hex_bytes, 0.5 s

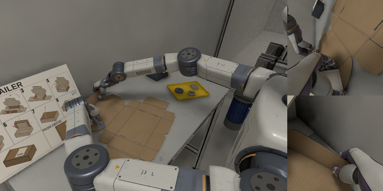R -185 645 865, -2 100 0, -86 -2 50, 0, tips 18 61 118, 22 71 125, 5 72 127, -12 75 122, -27 70 110. L -209 650 674, -32 94 14, -44 -1 -90, 61, tips 15 -9 125, 21 -85 126, 4 -84 125, -13 -85 121, -25 -90 109. Base. Camera 675, 4 57 82, 100 -7 0

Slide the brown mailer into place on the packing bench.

7AB7C57FB7F980A867FFF8008008008008008008008008008008008008008008008028178038008008005F48008008007FA7F97F18008008008008008008108117FC800800800
